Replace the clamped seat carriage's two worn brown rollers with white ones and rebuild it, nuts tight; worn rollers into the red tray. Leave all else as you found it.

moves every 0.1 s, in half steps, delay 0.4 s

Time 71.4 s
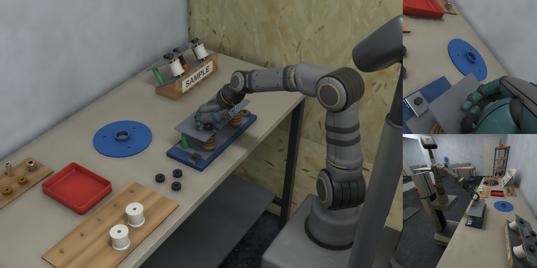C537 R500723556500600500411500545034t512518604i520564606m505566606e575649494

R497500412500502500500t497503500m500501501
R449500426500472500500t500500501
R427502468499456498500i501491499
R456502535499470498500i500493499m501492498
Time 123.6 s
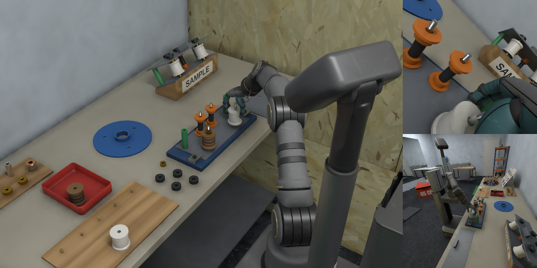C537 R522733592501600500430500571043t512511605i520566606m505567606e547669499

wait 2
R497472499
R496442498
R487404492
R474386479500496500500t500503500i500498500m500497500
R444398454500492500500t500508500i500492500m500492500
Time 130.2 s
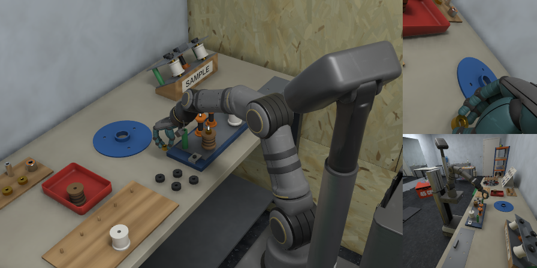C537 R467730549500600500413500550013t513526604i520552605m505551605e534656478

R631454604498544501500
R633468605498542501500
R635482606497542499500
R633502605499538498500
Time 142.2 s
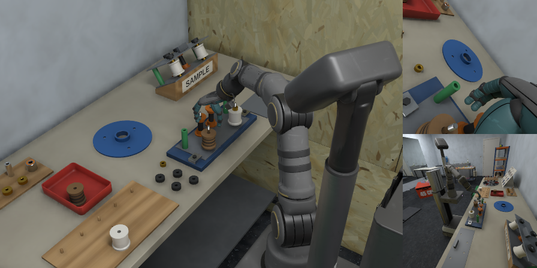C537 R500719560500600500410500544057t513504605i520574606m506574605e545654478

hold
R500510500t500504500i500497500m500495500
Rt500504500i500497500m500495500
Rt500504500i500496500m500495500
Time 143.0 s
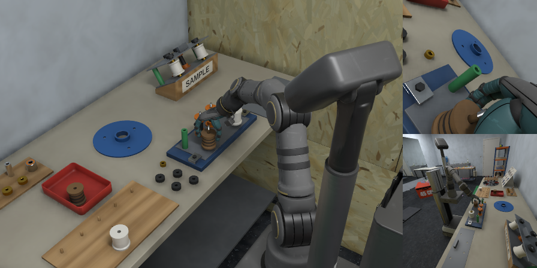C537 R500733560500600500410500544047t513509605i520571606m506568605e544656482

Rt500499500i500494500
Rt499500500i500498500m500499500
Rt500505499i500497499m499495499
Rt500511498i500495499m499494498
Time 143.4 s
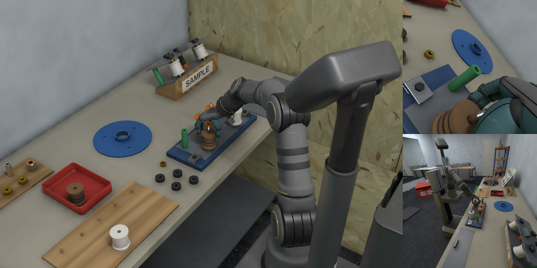C537 R500733560500600500410500544039t513513605i520566606m506563606e544656482

R500496500t501511498
R500478500i499495499m500494498
R500456500i499494499
R500430500
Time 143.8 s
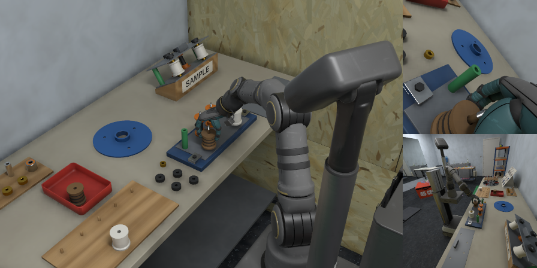C537 R499733560500600500410500544039t513512605i520564606m506563606e544656482

R500410500500498500500m500494499
R500398500t500511499
R500400500t501513498i499493499m500493498
R500424500t501514498m500492498
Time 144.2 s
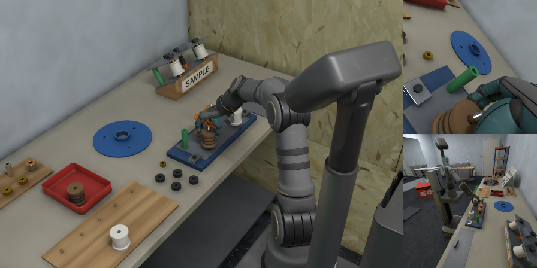C537 R500731560500600500410500544036t513514604i520563605m505562605e544656481

hold
R500480500
Ri499493499
hold
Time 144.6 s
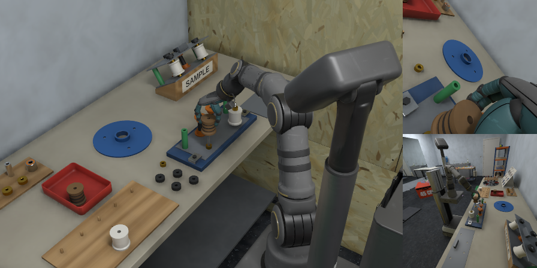C537 R499717560500600500410500543036t513514604i520563605m505562605e545654478

hold
R476498490
R448496475500498500500
R412498457500496500500
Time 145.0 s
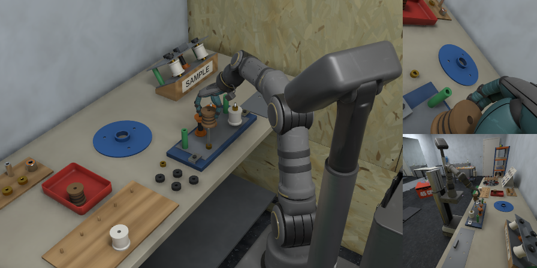C537 R500711560500600500410500543035t513514604i520563605m505562605e545653477

R385502443500494500500
R368506436500494500500
R357510431500492500500
R356514429500492500500
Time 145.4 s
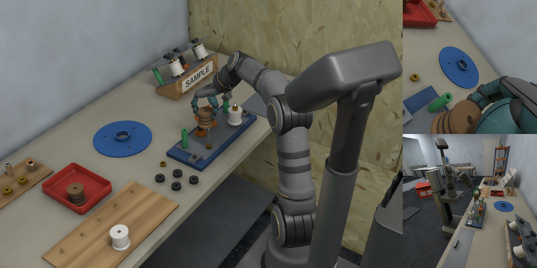C537 R496711558500600500410500543035t513514604i520563605m505562605e544653476

R353516429501492502500
R355518428501490502500
R355520428501490502500
R355522428498490501500
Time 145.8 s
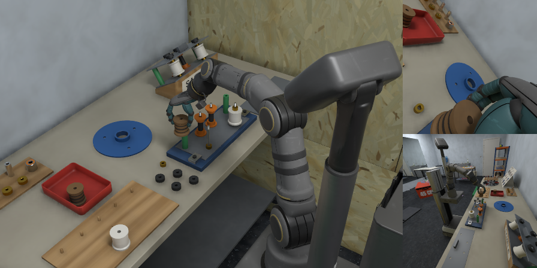C537 R476712549500600500408500540035t513514604i520563605m505562605e540653474

R355524428498490501500
R356528429498492501500
R356530429501492502500
R359536430501492502500
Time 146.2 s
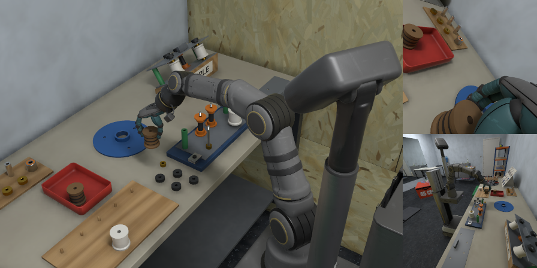C537 R454715538500600500406500535035t513514604i520563605m505562605e533655475

R363542432501492502500
R382552443
R406556453500494500500
R442544472
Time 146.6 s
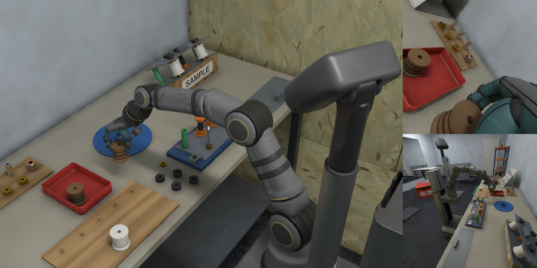C537 R432719528500600499405500531035t513514604i520563605m505562605e522660477

R470526484
hold
hold
hold
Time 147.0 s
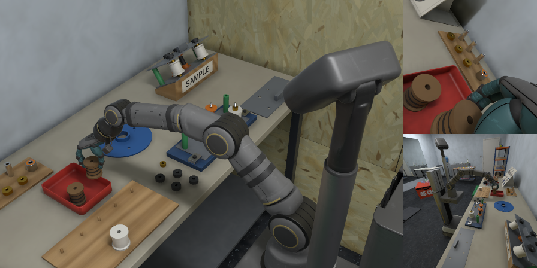C537 R414727519500600500404501527035t513514604i520563605m505562605e509669478

hold
R501524502
R499548503
R499562503
R501558502t500511498i499494499m500495498
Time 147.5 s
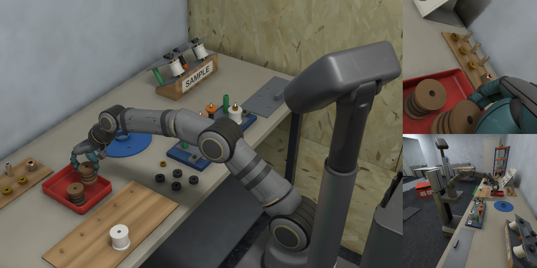C537 R411729518500600500404500527035t513514604i520563605m505562605e506673478

R501540502t500504500i500498500m500498500
Rt500499500i500501500m500501500
Rt500499500i500501500m500501500
Rt500498500i500502500m500502500
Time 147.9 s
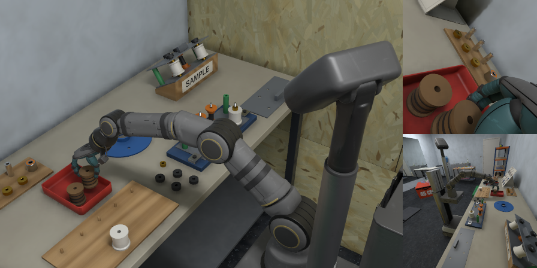C537 R411735518500600500404500527035t513514604i520563605m505562605e505674478

Rt500498500i500503500m500502500
Rt500495500i500506500m500507500
Rt500493500i500509500m500510500
hold
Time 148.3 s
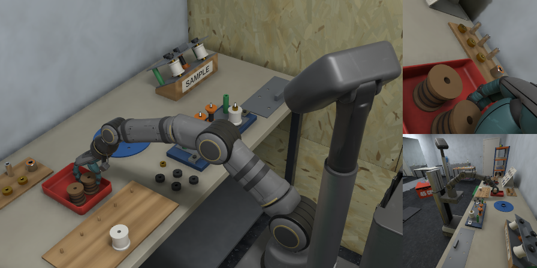C537 R411740518500600500404500527039t513512605i520564606m505563606e505675479

hold
Rt500499500
hold
hold
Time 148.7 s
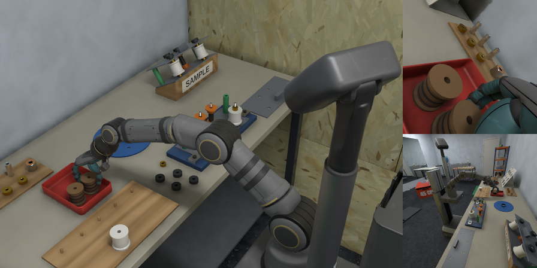C537 R411740518500600500404500527048t513508605i520570606m505569606e505675479

hold
R502470499
R504442492500498500500t500499500i500501500
R525428458501486502500
R549436420500472500500
R569456386500456500500
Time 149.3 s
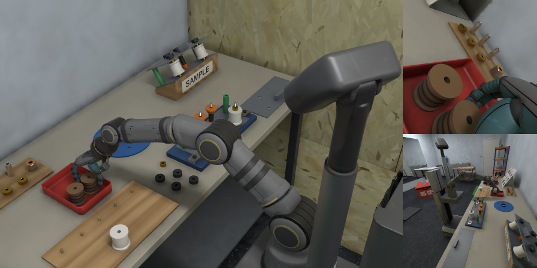C537 R411740518500600500404500527056t513505605i520574606m505574606e505675479

R580472366500446500500
R585488356500438500500
R587498352500436500500
R588506349500436500500
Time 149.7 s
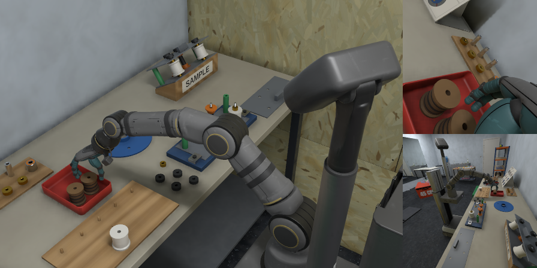C537 R415730511500600500402500519057t513504605i520575606m505574606e509669477

R586512353499440498500
R579518368499448498500
R567522390499458498500
R546518426
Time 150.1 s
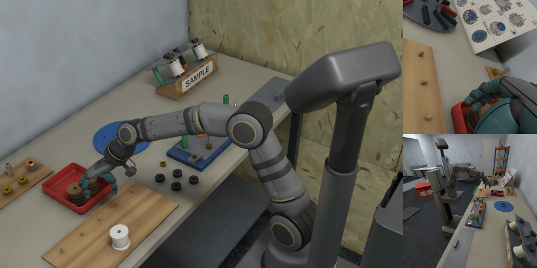C537 R427728490499600500401499488057t513504605i520575606m505574606e522658472

R526512460
hold
R504502495
hold
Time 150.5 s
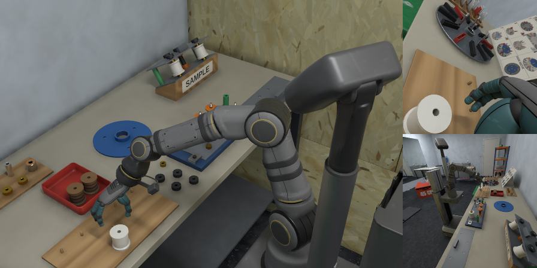C537 R438731470499600500407499462057t513504605i520575606m505574606e531652466

hold
R501512494
R502526489500498500500
R501538487
R502540492t500503500i500499500m500497500
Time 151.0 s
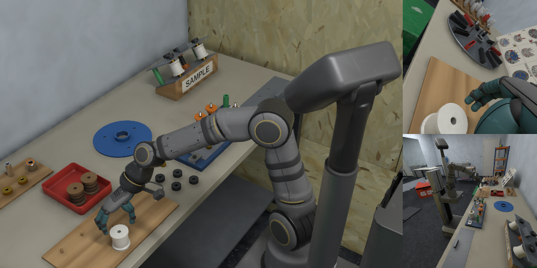C537 R441732466499600500409500459057t513504605i520575606m505574606e532651465

R501530497t500505500i500496500m500495500
R500518500
Rt500504500i500496500m500495500
Rt500504500i500496500m500495500
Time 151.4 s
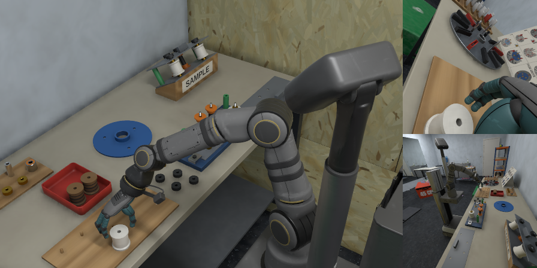C537 R441735465500600500409500458057t513504605i520575606m505574606e532652465

Rt500504500i500496500m500495500
Rt500504500i500496500m500494500
Rt500504500i500495500m500494500
Rt500504500i500495500m500497500
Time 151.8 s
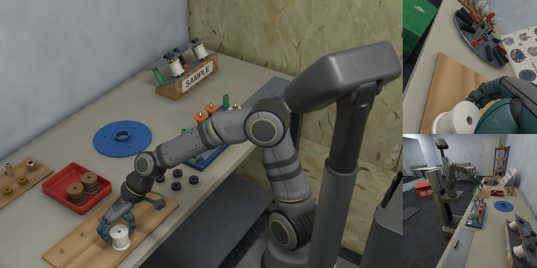C537 R441738465499600500409500458049t513509605i520571606m505569606e530653467

Rt500499500i500495500m500500499
Ri500494500
Ri500496500
Rt500507499i500498499m500496499
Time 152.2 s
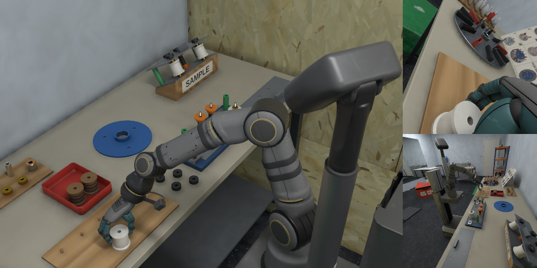C537 R441739464500600500409500458040t513512605i520566606m505564606e530653467

Rt501512499i499497499m500494499
R501498502t500509499i499499499m500496499
R501486502t500508499i499497499
R501474502t500509499i500496499m500495499
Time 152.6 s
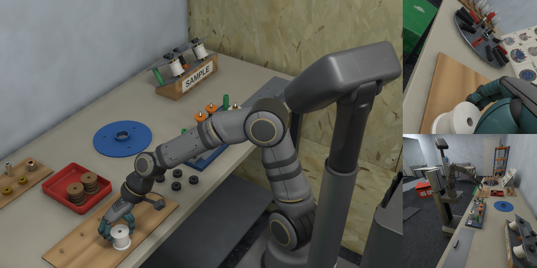C537 R441739464500600500409500458039t513511605i520561606m505564605e530653467

R500454500t501510499i500495499
R500444500m500494499
R500452500t501511499
R501470502t501512498i499494499m500493498
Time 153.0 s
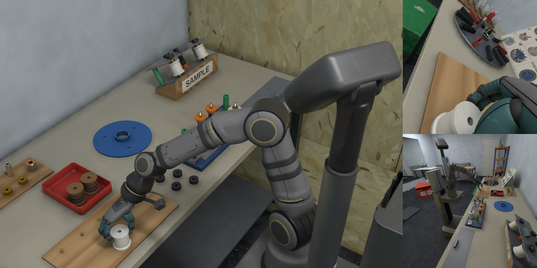C537 R441739465500600500409500458037t513513604i520562605m505563605e530653467

Rt500513498i499493499
R499494503
hold
hold
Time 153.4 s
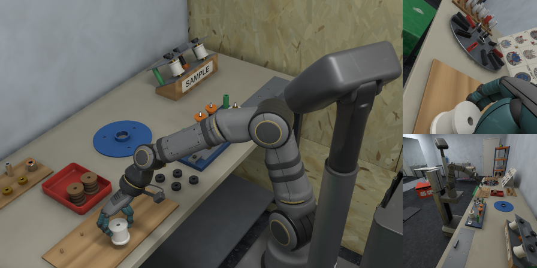C537 R441731464499600500409500458036t513514605i520562605m505562605e533651464

R511480519500502500500
R523464540500504500500
R543450572500508500500
R560448600500510500500
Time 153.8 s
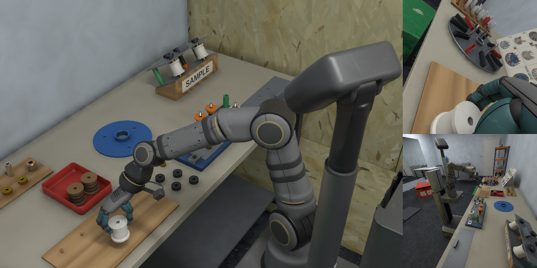C537 R441730464500600500409500458035t513514605i520562605m505562605e533651463

R573454622500512500500
R580458632500512500500
R583464637500514500500
R584468639501514502500
